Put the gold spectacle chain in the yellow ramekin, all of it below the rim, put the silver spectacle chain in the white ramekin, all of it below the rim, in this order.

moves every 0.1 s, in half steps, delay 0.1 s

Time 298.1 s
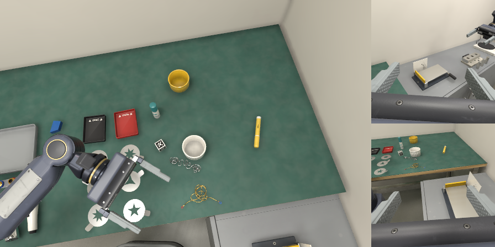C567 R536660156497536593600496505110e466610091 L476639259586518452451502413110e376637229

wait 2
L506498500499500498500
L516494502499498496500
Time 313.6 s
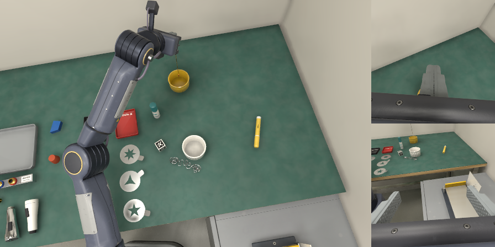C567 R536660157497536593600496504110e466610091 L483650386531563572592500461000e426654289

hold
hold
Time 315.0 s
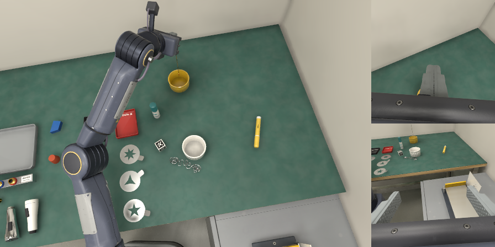C567 R536660157497536593600496504110e466610091 L483650386531562572592500460000e425655289

hold
hold
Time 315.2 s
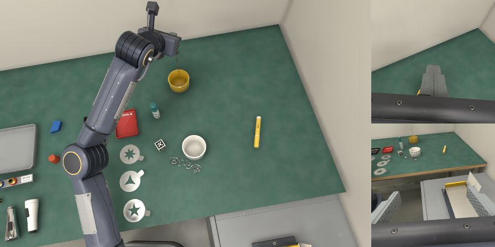C567 R536660157497536593600496504110e466610091 L483650386531562572592500460000e425655289

hold
hold
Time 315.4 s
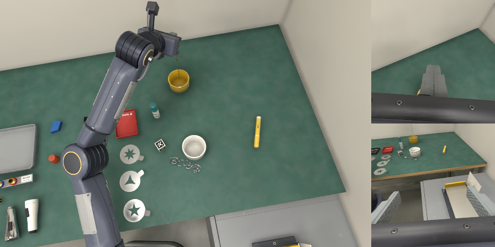C567 R536660157497536593600496504110e466610091 L483650386531562572592500460000e425655289

hold
hold
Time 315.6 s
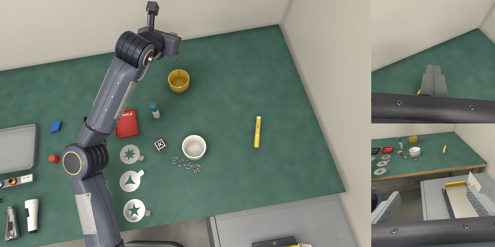C567 R536660157497536593600496504110e466610091 L483650386531562572592500460000e425655289

hold
hold
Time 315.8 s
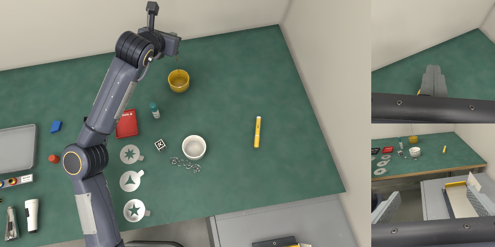C567 R536660157497536593600496504110e466610091 L483650386531562572592500460000e425655289

hold
hold
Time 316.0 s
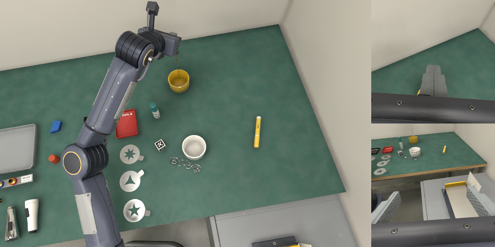C567 R536660157497536593600496504110e466610091 L483650386531562572592500460000e425655289

hold
hold
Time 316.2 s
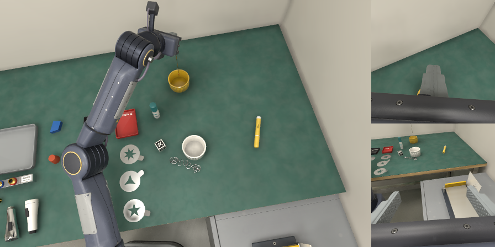C567 R536660157497536593600496504110e466610091 L483650386531562572592500460000e425655289

L497512499494500502500
L498530501489500504500
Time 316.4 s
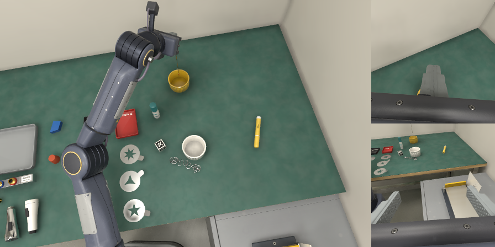C567 R536660157497536593600496504110e466610091 L483650386531562572592500460000e425655289

L500552500485500506500
L500568500484500508500
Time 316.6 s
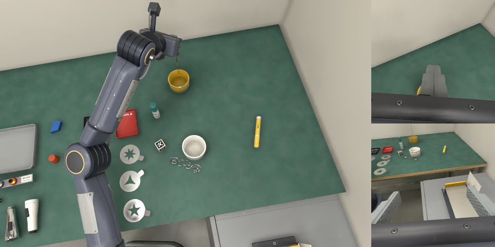C567 R536660157497536593600496504110e466610091 L483655386530567568592500460000e427655290

L498576501484500508500
L499580498483500506500
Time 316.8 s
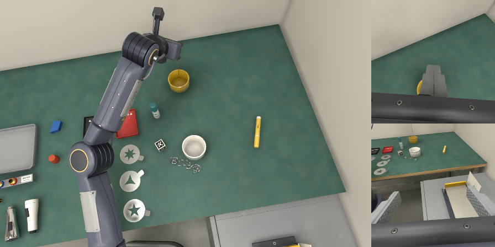C567 R536660157497536593600496504110e466610091 L483663386528571564592500460000e428657291

L497582497483500506500
L499580498485500506500
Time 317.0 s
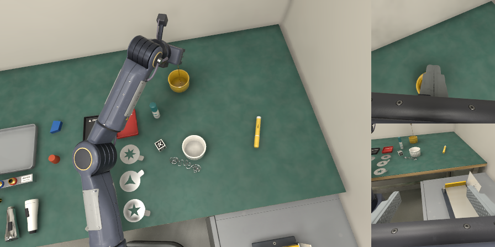C567 R536660157497536593600496504110e466610091 L483671386526576560592500460000e429661292

L499580498489500504500
L499580498491500504500
